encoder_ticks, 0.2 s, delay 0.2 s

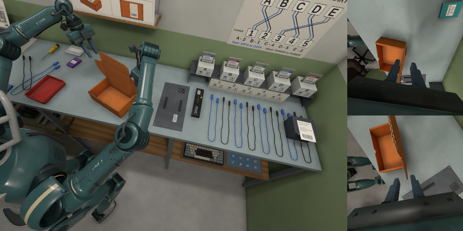R joints 118 18 -100 49 -51 96 -56, 562 -94 211, -2 35 -94, 100 4 -1, 28. L joints 120 33 -101 56 -54 99 -60, 553 214 211, 1 -34 -94, 100 3 0, 28. Torso joints 247. Base. Camera 210 -493 779, 46 25 -86, 59 -81 8
3395,2250,914,2610,1472,3143,1409,28,3418,2421,893,2687,1438,3180,1363,28,247,0,0,2048

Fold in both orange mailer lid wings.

3366,2264,881,2685,1473,3061,1434,28,3393,2438,859,2773,1442,3090,1397,28,247,0,0,2048
